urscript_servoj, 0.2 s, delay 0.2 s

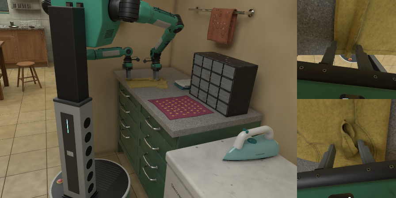R joints 80 25 -126 71 -85 59 -85, 614 -235 937, -13 -12 -98, 73 66 -17, 50. L joints 32 5 -54 80 38 -94 4, 508 -37 939, -13 -12 -98, -73 -66 17, 42. Torso joints 904. Base. Camera -1083 -826 1485, 87 33 -38, 37 -93 5
servoj([1.3910, 0.4332, -2.1950, 1.2352, -1.4827, 1.0309, -1.4814]) # right
rq_move(139) # right
servoj([0.5549, 0.0911, -0.9426, 1.3907, 0.6663, -1.6484, 0.0672]) # left
rq_move(157) # left
set_torso([0.904])
set_base([0.000, 0.000, 0.0000])

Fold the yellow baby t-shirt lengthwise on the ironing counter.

servoj([1.3796, 0.5105, -2.1680, 1.3279, -1.5598, 1.0350, -1.4397]) # right
servoj([0.5429, 0.0751, -0.9571, 1.4007, 0.6507, -1.6500, 0.0912]) # left
set_torso([0.905])
set_base([0.000, 0.000, -0.0003])
